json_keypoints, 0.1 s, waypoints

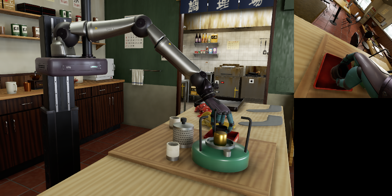R 607 456 68, 0 0 -100, 100 7 0, 47, tips 15 16 124, 24 78 125, 6 77 125, -10 42 56, -22 41 51. Base. Camera 1160 -387 368, -77 61 -17, 62 79 1
{"arm": {"points": [607.1, 455.3, 188.2, 573.8, 453.3, 68.2, 640.1, 457.8, 68.1], "thumb": [15.3, 16.0, 124.4], "index": [24.3, 77.8, 125.1], "middle": [6.2, 77.3, 125.2], "ring": [-10.3, 42.1, 56.2], "little": [-21.9, 41.4, 51.4]}, "base": [0.0, 0.0, 0.000]}

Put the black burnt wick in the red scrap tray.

{"arm": {"points": [607.2, 455.3, 183.6, 580.5, 454.0, 63.6, 634.1, 457.6, 63.7], "thumb": [15.3, 15.0, 124.3], "index": [24.3, 78.8, 125.1], "middle": [6.2, 78.3, 125.2], "ring": [-10.3, 41.1, 56.2], "little": [-21.2, 40.6, 52.1]}, "base": [-0.8, -0.4, 0.000]}
